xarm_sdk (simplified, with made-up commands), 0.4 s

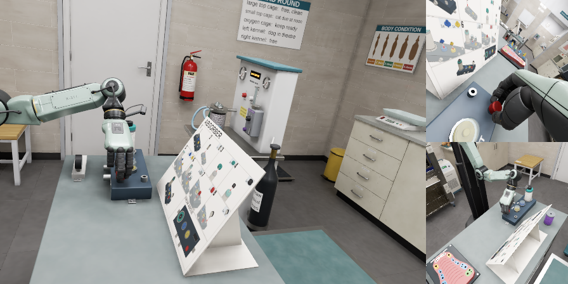R 573 231 78, 0 0 -100, 64 -77 0, 18, tips 10 36 147, 31 69 149, 9 76 150, -14 52 68. Base. Camera 1038 -528 524, -23 92 -33, 95 29 15
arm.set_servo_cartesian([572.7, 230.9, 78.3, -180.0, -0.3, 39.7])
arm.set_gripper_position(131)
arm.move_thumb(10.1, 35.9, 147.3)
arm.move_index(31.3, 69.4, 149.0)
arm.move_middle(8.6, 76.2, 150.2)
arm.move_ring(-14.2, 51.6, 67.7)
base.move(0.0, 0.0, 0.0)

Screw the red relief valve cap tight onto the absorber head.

arm.set_servo_cartesian([570.6, 228.7, 79.1, -179.6, 0.4, 37.5])
arm.set_gripper_position(0)
arm.move_thumb(33.7, 65.4, 137.3)
arm.move_index(28.0, 58.9, 144.6)
arm.move_middle(7.0, 59.1, 142.2)
arm.move_ring(-14.2, 51.7, 67.7)
base.move(-0.1, 0.0, 0.0)
